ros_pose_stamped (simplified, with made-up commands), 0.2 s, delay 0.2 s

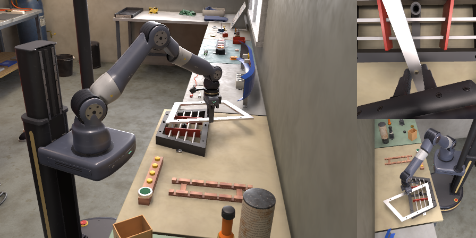R 383 461 867, 1 1 -100, -55 84 0, 25. Camera 864 -978 1579, -37 82 -43, 91 42 2
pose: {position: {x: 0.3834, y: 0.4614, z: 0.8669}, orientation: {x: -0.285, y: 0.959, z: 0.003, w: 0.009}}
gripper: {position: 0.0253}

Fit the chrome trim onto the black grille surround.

pose: {position: {x: 0.3794, y: 0.4604, z: 0.8665}, orientation: {x: -0.468, y: 0.884, z: 0.007, w: 0.004}}
gripper: {position: 0.0000}
